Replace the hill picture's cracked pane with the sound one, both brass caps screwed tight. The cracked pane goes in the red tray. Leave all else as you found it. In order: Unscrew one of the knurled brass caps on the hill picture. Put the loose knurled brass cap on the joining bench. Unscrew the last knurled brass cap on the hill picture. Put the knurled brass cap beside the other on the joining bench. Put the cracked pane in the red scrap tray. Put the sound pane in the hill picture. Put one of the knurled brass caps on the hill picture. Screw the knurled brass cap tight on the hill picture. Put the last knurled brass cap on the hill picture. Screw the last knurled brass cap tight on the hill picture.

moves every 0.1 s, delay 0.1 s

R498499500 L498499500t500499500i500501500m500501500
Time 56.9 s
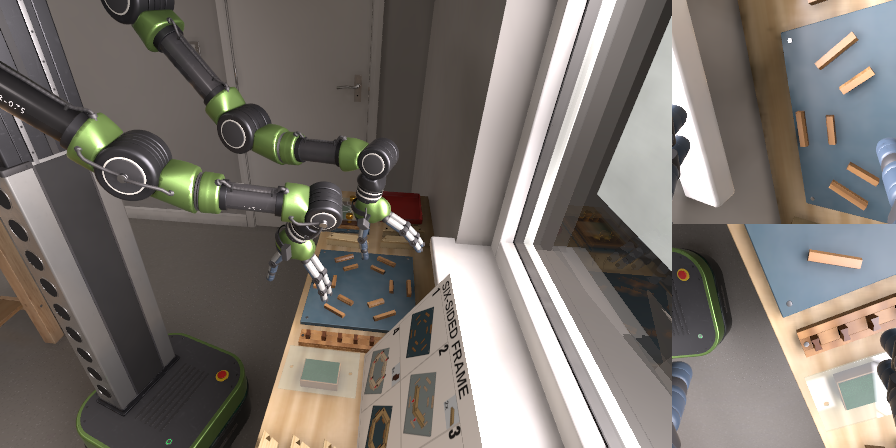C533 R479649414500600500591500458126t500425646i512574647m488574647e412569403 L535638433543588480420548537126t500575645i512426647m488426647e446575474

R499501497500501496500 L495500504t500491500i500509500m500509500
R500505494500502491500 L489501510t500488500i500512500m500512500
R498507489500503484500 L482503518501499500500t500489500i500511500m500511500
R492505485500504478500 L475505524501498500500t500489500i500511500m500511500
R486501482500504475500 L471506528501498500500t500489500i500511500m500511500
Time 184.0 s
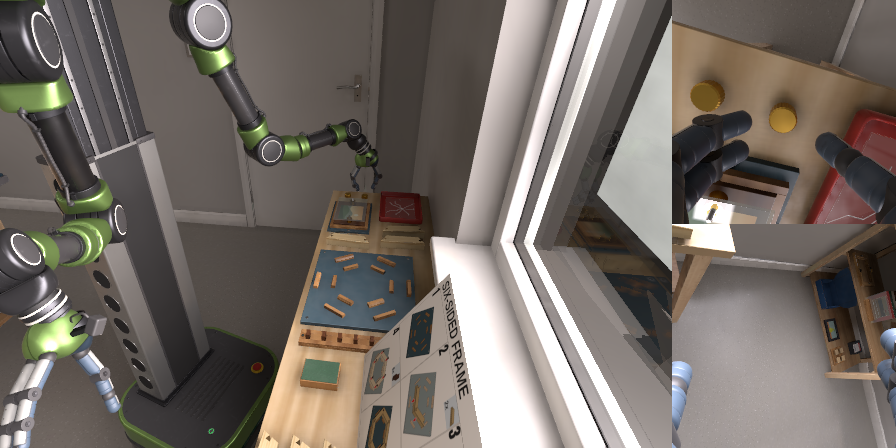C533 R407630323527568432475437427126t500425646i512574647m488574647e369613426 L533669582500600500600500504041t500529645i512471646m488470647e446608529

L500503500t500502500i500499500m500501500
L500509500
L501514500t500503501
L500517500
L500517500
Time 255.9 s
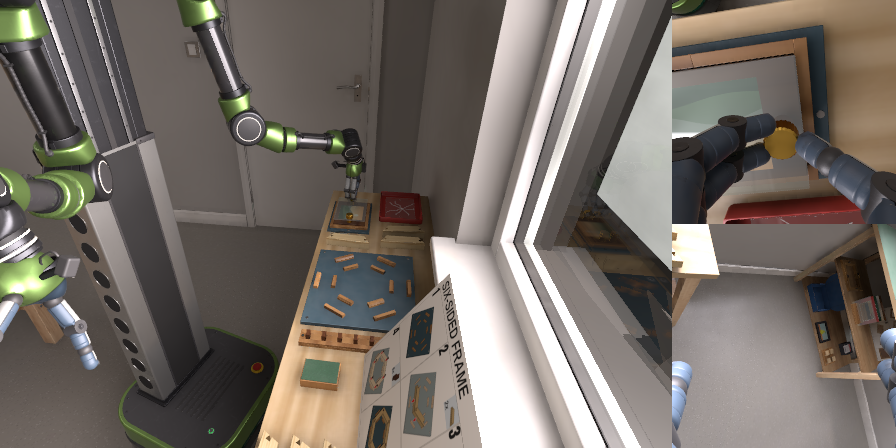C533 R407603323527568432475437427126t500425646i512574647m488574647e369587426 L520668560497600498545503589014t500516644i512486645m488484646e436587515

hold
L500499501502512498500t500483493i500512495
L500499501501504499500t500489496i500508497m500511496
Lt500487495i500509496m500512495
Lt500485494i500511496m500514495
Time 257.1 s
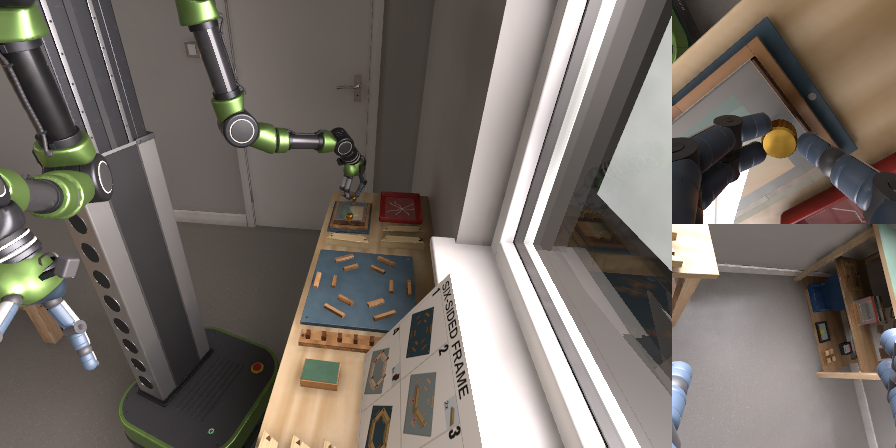C533 R407604323527568432475437427126t500425646i512574647m488574647e369587426 L520668560499600500577501564020t500518644i512482646m488481646e432587514

L498498500500460500500t500505501i500493500m500494500
L499498501501445500500t500505501m500496500
L499497501501435500500t500503501
L499497501501429500500
L499497502502427500500t500502501i500499501
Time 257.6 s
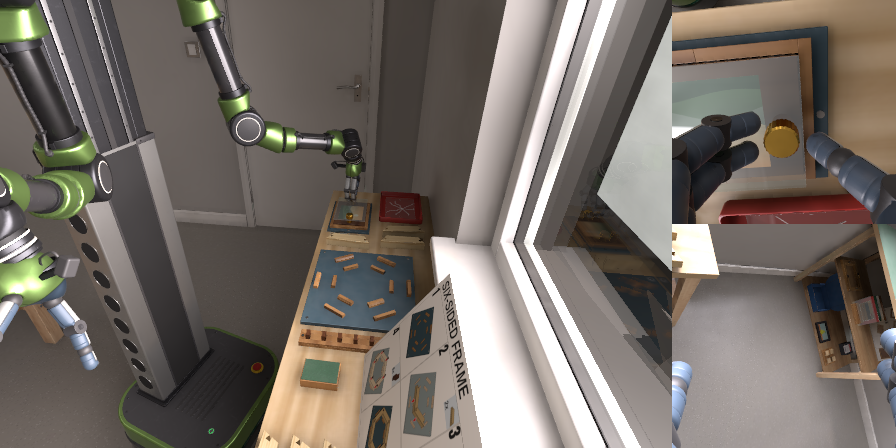C533 R407604323527568432475437427126t500425646i512574647m488574647e369587426 L520668560500600498513502599032t500525645i512475646m488475646e440586516

L499498501502426500500
L498498501501426501500
L498498500500426501500
L498498499500426501500
L498498499499426502500
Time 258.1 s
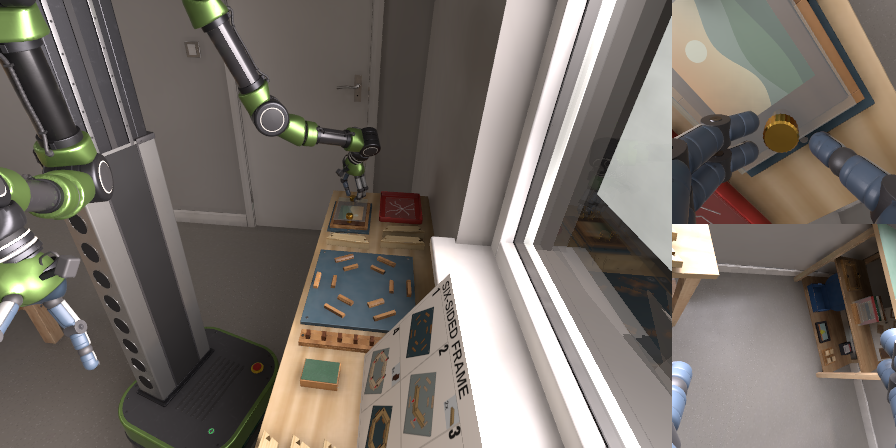C533 R407604323527568432475437427126t500425646i512574647m488574647e369587426 L520668561502600500428502570034t500526646i512474647m488475646e454581521

L497498499499425502500
L497498499499425501500
L497498498499425501500
L498498498498426501500
L499498498498426500500
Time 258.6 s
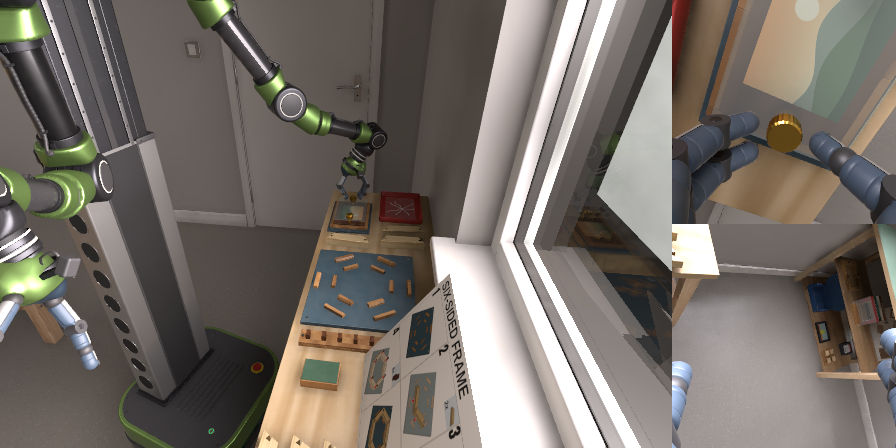C533 R407603323527568432475437427126t500425646i512574647m488574647e369587426 L520668560501600502404502473034t500526646i512475647m488475646e465574530

L499499498498426500500
L499499498499426500500
L499499498499426499500
L500498498499425499500
L500499498499425499500
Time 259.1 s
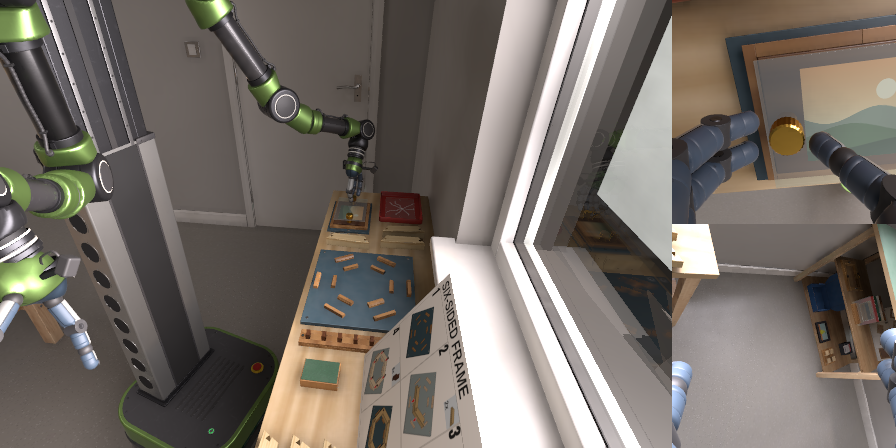C533 R407603323527568432475437427126t500425646i512574647m488574647e369587426 L520668560500600502474502403034t500526646i512475647m488475646e459576534

L500498499499425499500
L500499499499426498500
L500499499500426498500
L500499500500425498500
L500499500500425498500
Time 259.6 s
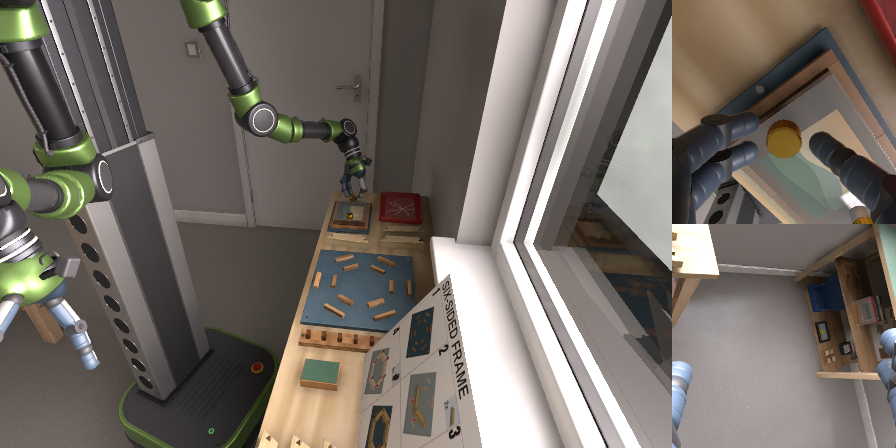C533 R407603323527568432475437427126t500425646i512574647m488574647e369587426 L520668560498600501577502437034t500526646i512475647m488475646e441585524

L500500500501429498500
L500500500501434498500
L500500501502445498500
L501499501502464498500
L501499500501482498500
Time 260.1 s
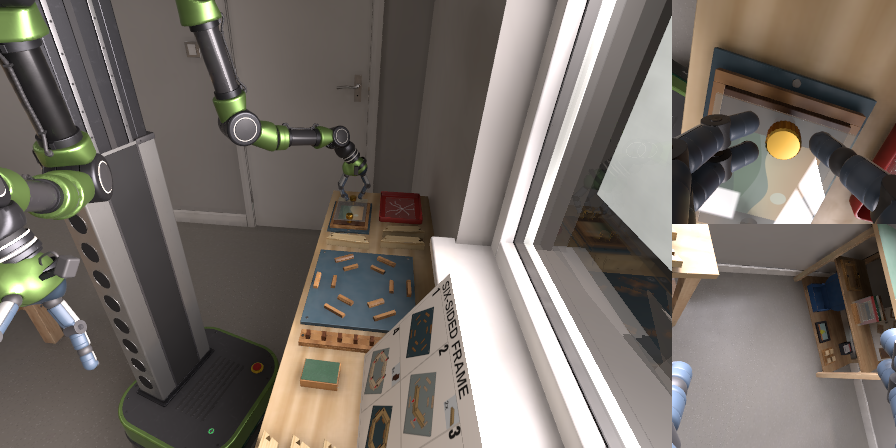C533 R407604323527568432475437427126t500425646i512574647m488574647e369587426 L520668560498600499599502513034t500526646i512475647m488475646e433587517

hold
hold
hold
Lt500497500i500503500m500502500
Lt500495500i500506500m500505500
Lt500495500
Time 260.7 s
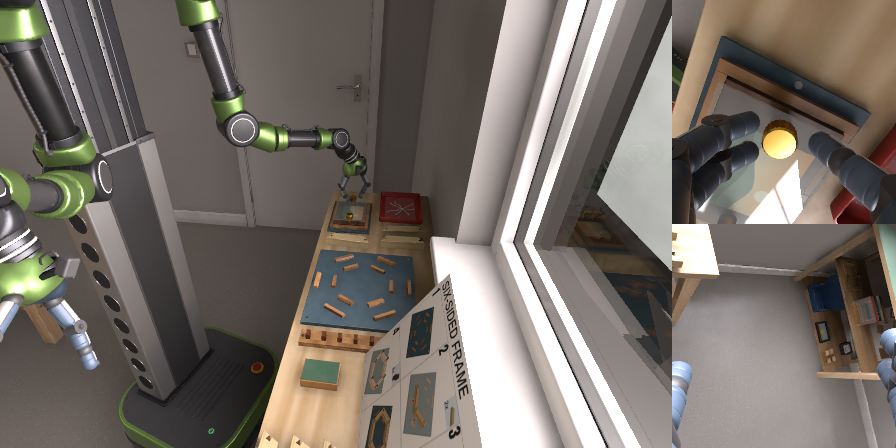C533 R407604323527568432475437427126t500425646i512574647m488574647e369587426 L520668560499600500597501523032t500525646i512476647m488476646e432587515

Lt500495500i500506500m500505500
Lt500495500i500505500m500505500
Lt500498499i500502499m500501500
Lt500489496i500509497m500508498
Lt500484493i500513495m500512495
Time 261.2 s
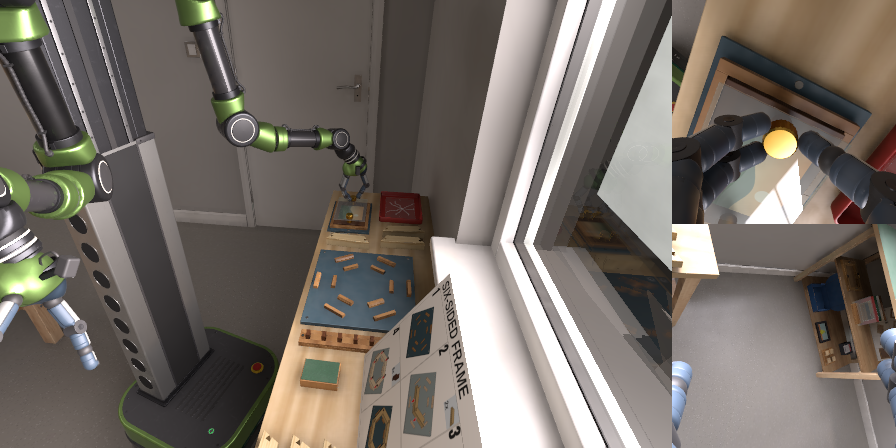C533 R407604323527568432475437427126t500425646i512574647m488574647e369587426 L520668560499600500597501522018t500518645i512483646m488481647e431587515

L499499500500501500500t500488495i500510496m500510496
L499499500500515500500i500509497
L499499499500533500500m500509497
L499499499500550500500t500489496m500510497
L499499499500561499500t500487495i500510497
L499499499499569499500t500488496i500509497
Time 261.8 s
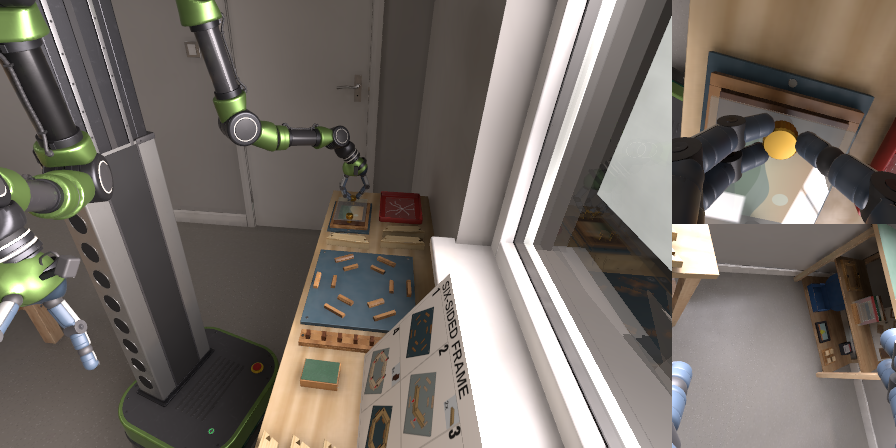C533 R407604323527568432475437427126t500425646i512574647m488574647e369587426 L520668560498600501599502486015t500516644i512485646m488483646e435587519

L499499499499573499500t500487495
L499499499499574499500t500485494i500510496m500511496
L498499499499574499500t500484493i500511495m500512495
L498499500498574500500i500512495m500513495
L498498501498574500500
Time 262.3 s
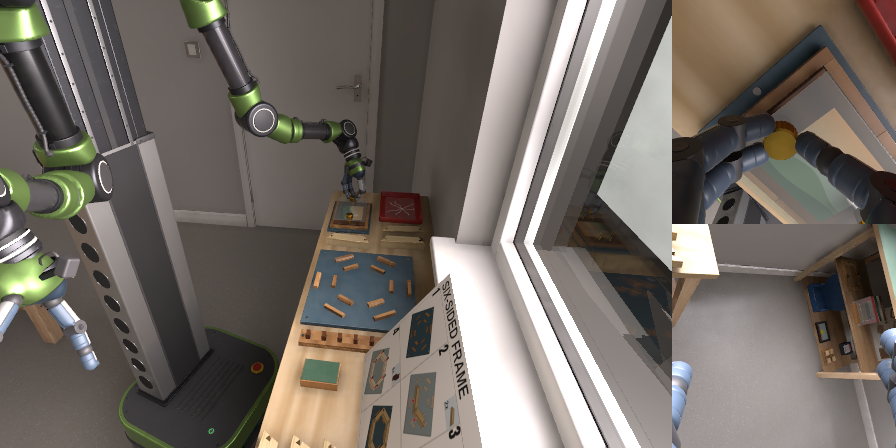C533 R407604323527568432475437427126t500425646i512574647m488574647e369587426 L520668560500600502541502409015t500516644i512486645m488483646e448582529

L498498501499574501500t500483493
L498498501499574501500
L498498501500575501500
L498498502500575501500
L498498502500575501500
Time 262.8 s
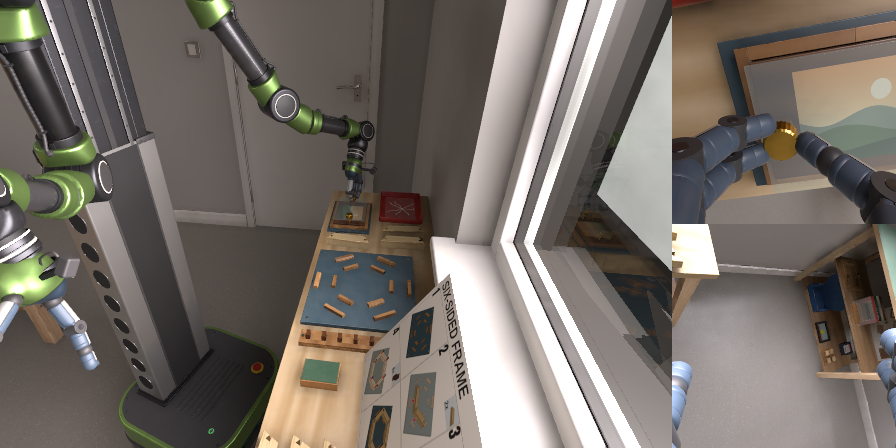C533 R407604323527568432475437427126t500425646i512574647m488574647e369587426 L520668559501600500451501413014t500516644i512486645m488483646e461575534

L499498503501574501500
L499498503501574501500
L500498503501575501500
L500499503502575500500
L500499503502575500500
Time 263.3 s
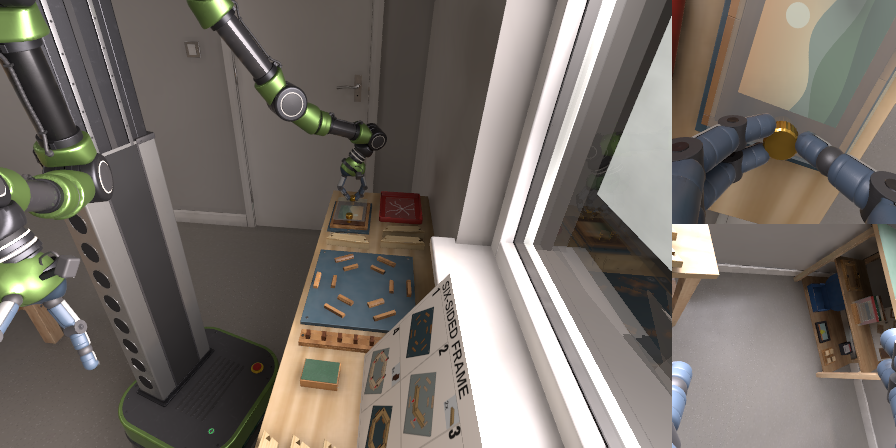C533 R407604323527568432475437427126t500425646i512574647m488574647e369587426 L519668560501600498400501498014t500516644i512486645m488483646e466574529

L501499503502575500500
L501499503502575500500
L501499502502575499500
L502499502501575499500
L502499501501575499500
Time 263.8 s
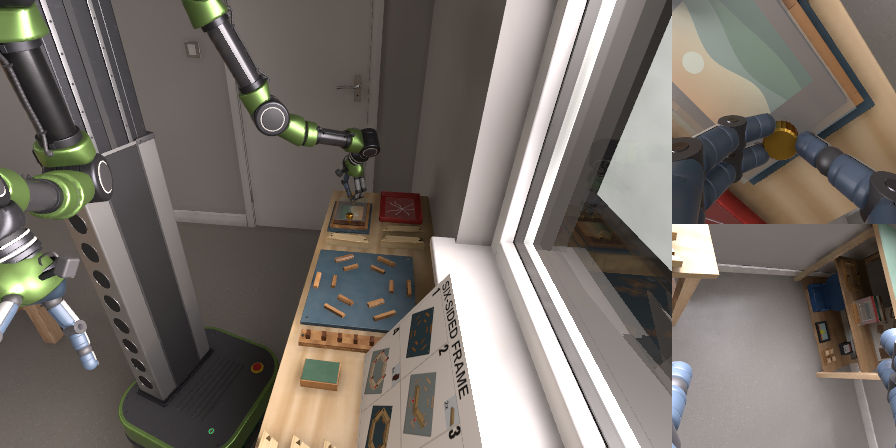C533 R407604323527568432475437427126t500425646i512574647m488574647e369587426 L519669560500600498448502585014t500516644i512486645m488483646e452582520

L502499501501575499500
L502499500502572498500
L501499500501567498500
L501499499501562498500
L501499500501546498500
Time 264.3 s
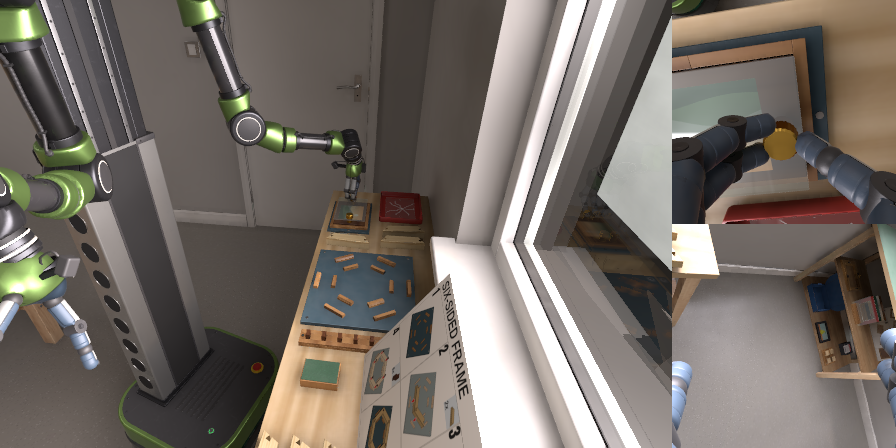C533 R407603323527568432475437427126t500425646i512574647m488574647e369587426 L520669560498600498553503585014t500516644i512486645m488483646e434587515

L501499500501527497500
L500498500501512498500t500484493i500511496
Lt500489496i500507498m500509497
L500499500t500487495i500509497m500511496
Li500510496
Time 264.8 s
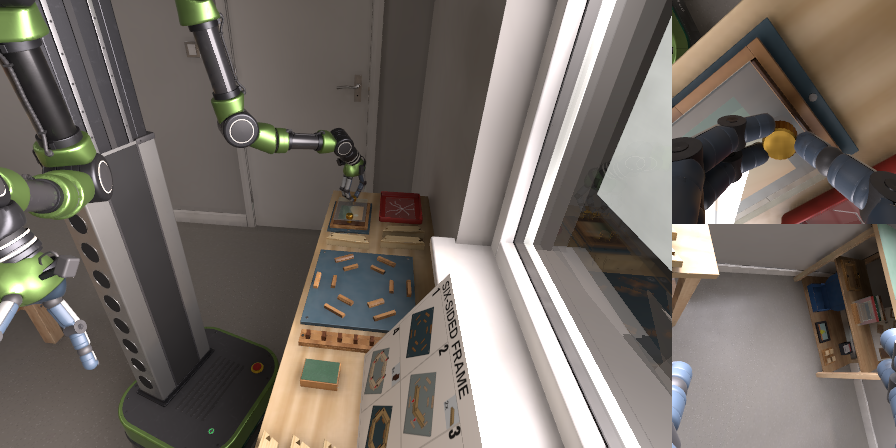C533 R407603323527568432475437427126t500425646i512574647m488574647e369587426 L520668560499600500578501563015t500516644i512485646m488483646e432587514

L500499500t500488495i500510496m500511496
Lt500492497i500507498m500507498
Lt500498500i500501500m500502500
L500499500500499499500t500501500i500499500m500499500
L500499500500498500500t500502500i500498500m500498500
L499499500500492500500t500504500i500497500m500497500
L499499500500476500500t500506500i500494500m500495500
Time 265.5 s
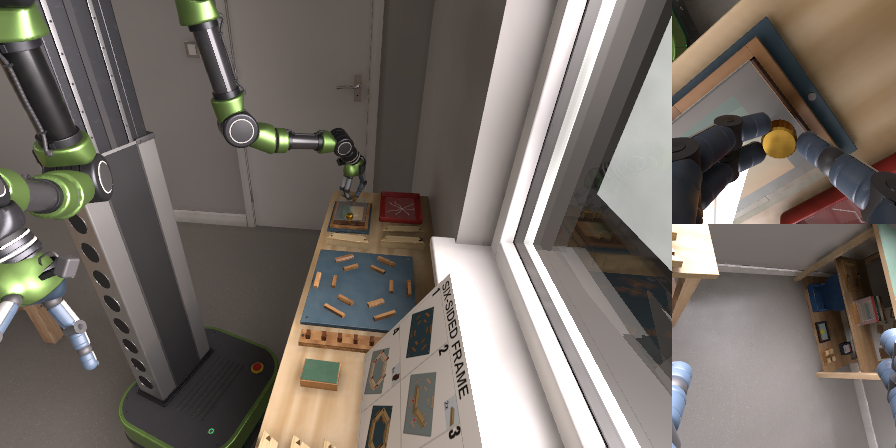C533 R407604323527568432475437427126t500425646i512574647m488574647e369587426 L520668560499600500576500565020t500518644i512482646m488480646e432587514

L498498500500460500500t500507501i500492500m500494500
L499498501500445500500i500494500m500496500
L499497501501435500500
L499497501501429500500t500502500i500499500
L499497502502427500500
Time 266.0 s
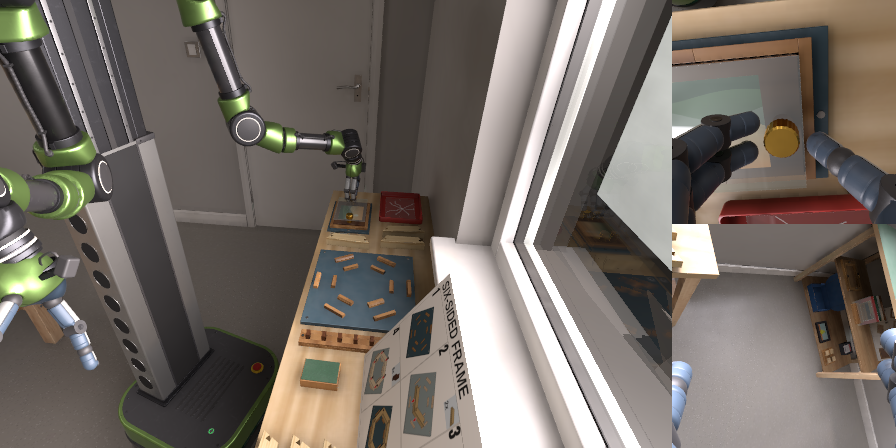C533 R407604323527568432475437427126t500425646i512574647m488574647e369587426 L520668560500600498523502597033t500525645i512475647m488475647e437587515

L499498502501426501500t500501500
L498498501501426501500
L498498500500426501500
L497498499500426501500
L497498499499425502500
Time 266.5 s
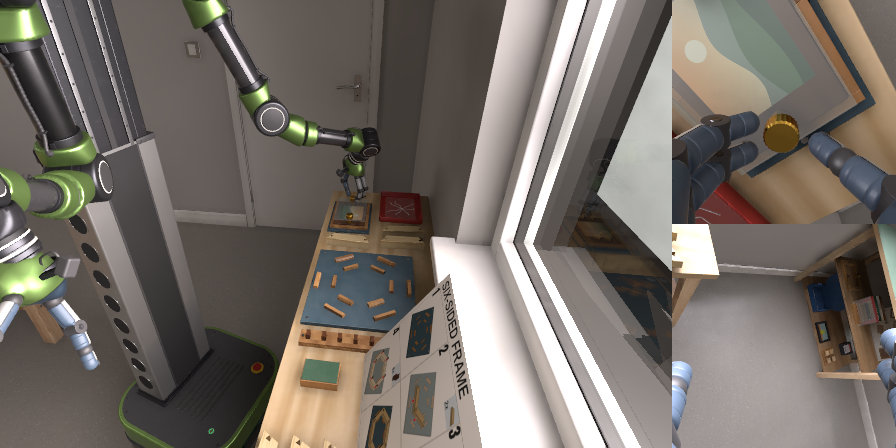C533 R407604323527568432475437427126t500425646i512574647m488574647e369587426 L520668561502600500422502562034t500526645i512475647m488475647e457580522

L497498499499425502500
L498498498499426502500
L498498498499426501500
L498498498499426500500
L498498498498425500500
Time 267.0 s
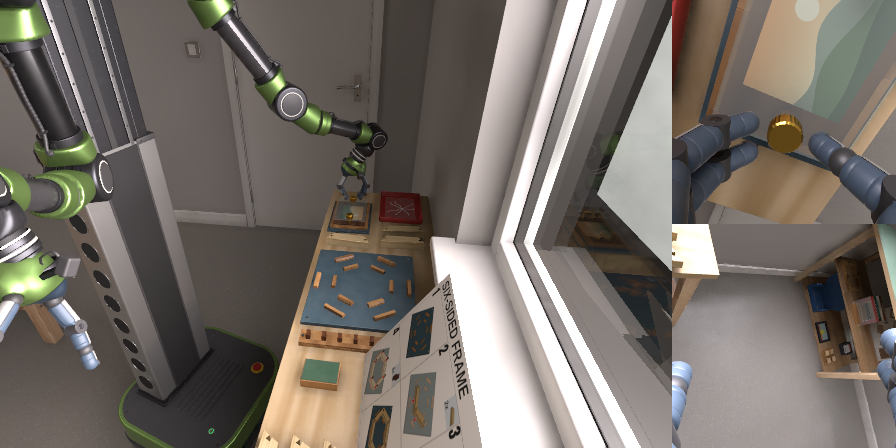C533 R407603323527568432475437427126t500425646i512574647m488574647e369587426 L520668560501600502407502464034t500526645i512475647m488475647e466573532

L499498498498425500500
L499498498498425500500
L499499498498426499500
L500499498499426499500
L500499499499426499500
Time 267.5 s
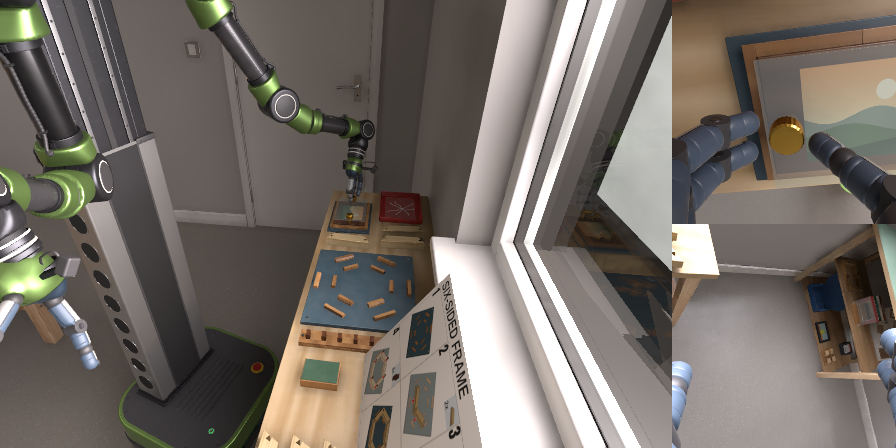C533 R407603323527568432475437427126t500425646i512574647m488574647e369587426 L520668560499600502484502401034t500526645i512475647m488475647e456577533

L500499499499425499500
L500499499499425498500
L500499499500425498500
L500499499500425498500
L500499500501426498500
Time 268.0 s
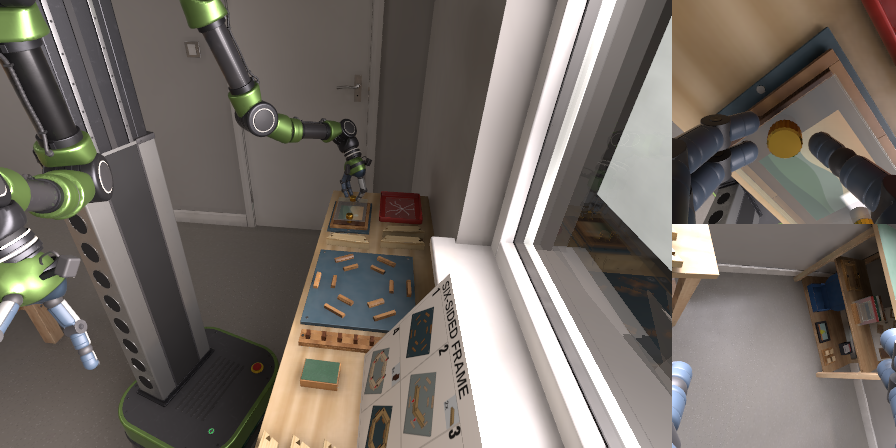C533 R407603323527568432475437427126t500425646i512574647m488574647e369587426 L520668560498600501577502437034t500526645i512475647m488475647e441585524

L500499500501429498500
L500500500501434498500
L501499501501445497500
L502499500501464497500
L501499500
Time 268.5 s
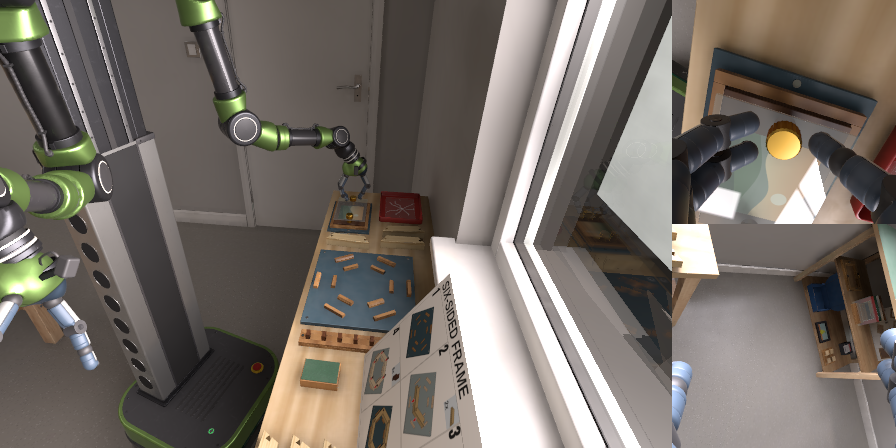C533 R407604323527568432475437427126t500425646i512574647m488574647e369587426 L520668560498600499599502512034t500526645i512475647m488475647e433587517

L500499500501493499500
hold
hold
hold
Lt500498500i500502500m500502500
Lt500496500i500505500m500505500
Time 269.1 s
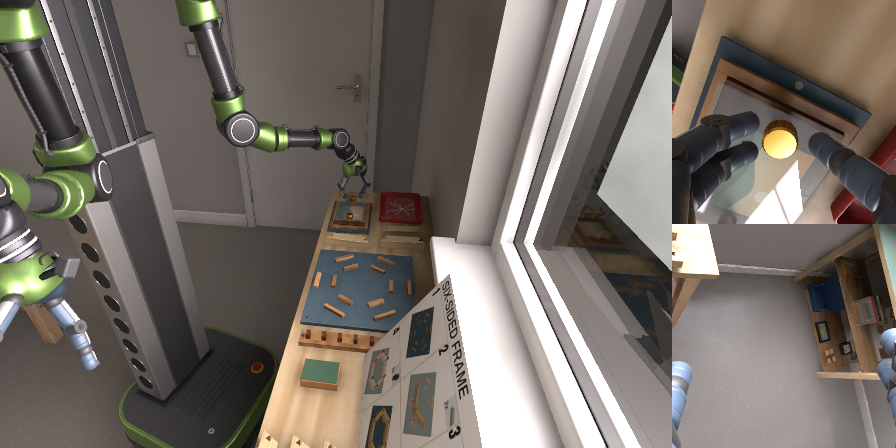C533 R407604323527568432475437427126t500425646i512574647m488574647e369587426 L520668560499600500597501523034t500526645i512475647m488475647e431587515

Lt500496500
Lt500496500i500505500m500505500
Lt500496500i500505500m500505500
Lt500496500i500505500m500505500
Lt500499500i500501500m500501500
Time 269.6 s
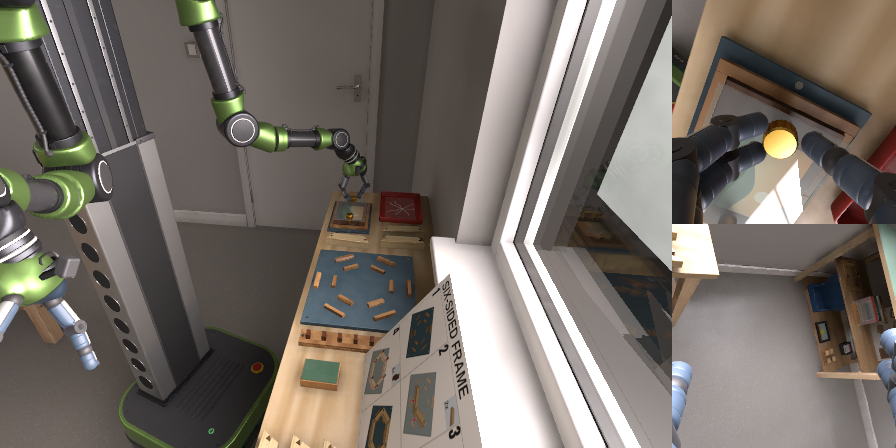C533 R407604323527568432475437427126t500425646i512574647m488574647e369587426 L520668560499600500597501522021t500520645i512482647m488481647e431587515

Lt500490496i500507497m500508497
L500499500500501500500t500486494i500510496m500512496
L499500500500514500500t500490496i500508497m500509497
L499500500500532500500t500488495i500509497m500511496
L499499499500548500500t500487495i500510497m500512496
L499499499500559499500t500484494i500512496m500514495
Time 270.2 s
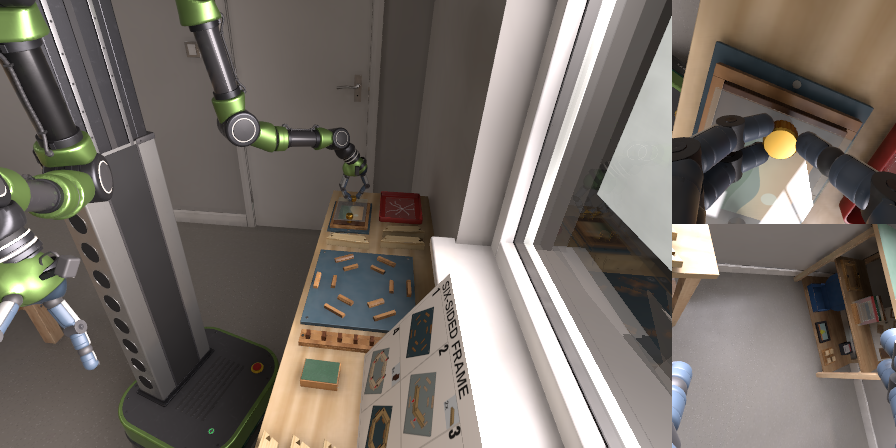C533 R407604323527568432475437427126t500425646i512574647m488574647e369587426 L520668560498600500600502503015t500517644i512485645m488483646e433587517

L499499499499565499500t500482492i500513495m500516494
L499499499499568499500t500480491i500515494m500517493
L499499499499569499500
L499499499499569499500i500513494
L498499500498569500500t500481492i500513495m500516494
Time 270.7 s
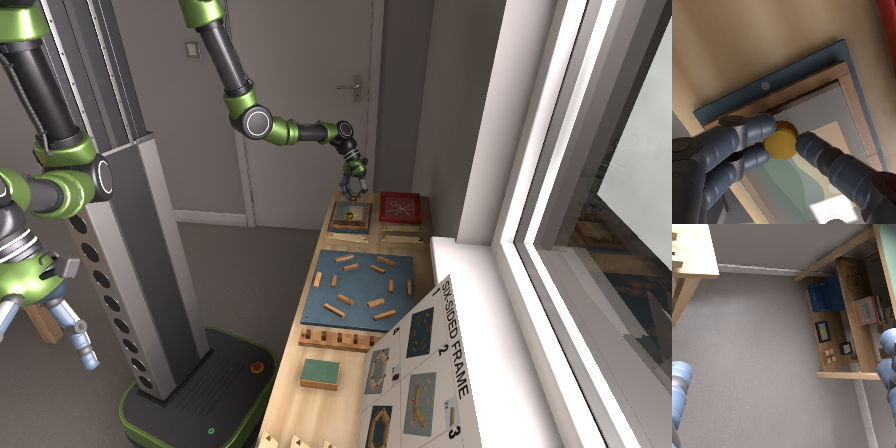C533 R407604323527568432475437427126t500425646i512574647m488574647e369587426 L520669560499600502571502430014t500516644i512486645m488484646e441585524

L498499500498569500500t500482492i500512495
L498499501499569501500
L498499501499569501500i500511496
L498498501500569501500
L498498501500569501500
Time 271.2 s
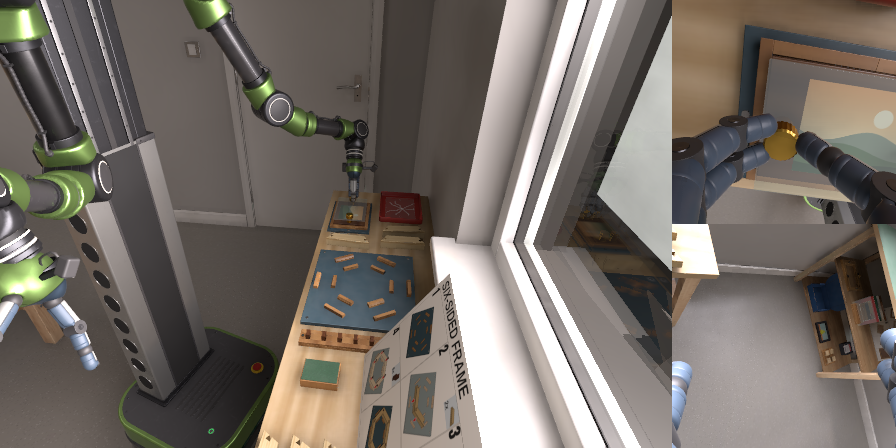C533 R407604323527568432475437427126t500425646i512574647m488574647e369587426 L520669559501600501482501402014t500517644i512487645m488484646e457577533

L498499502500569501500
L498499502500569501500
L498499503500569501500
L499499503501569501500
L500499503501569500500
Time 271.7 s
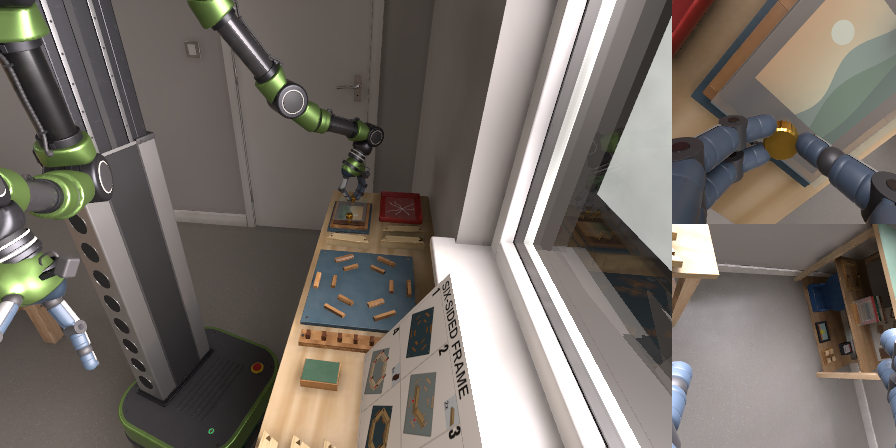C533 R407604323527568432475437427126t500425646i512574647m488574647e369587426 L519669560501600499409501458014t500517644i512486645m488484646e466572533

L500499503502570500500
L501499503502570500500t500483493m500514495
L501499503502570500500
L501499502502570500500
L501499502502570500500
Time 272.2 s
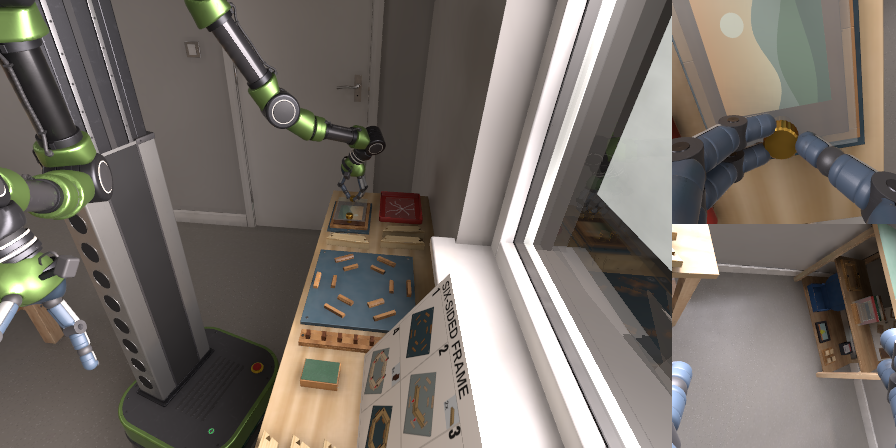C533 R407604323527568432475437427126t500425646i512574647m488574647e369587426 L519669560501600498414502551014t500517644i512486646m488484646e460578524

L501499502502570499500
L501499502501570499500
L501499501501566499500
L501499501502560499500
L501499501502554498500
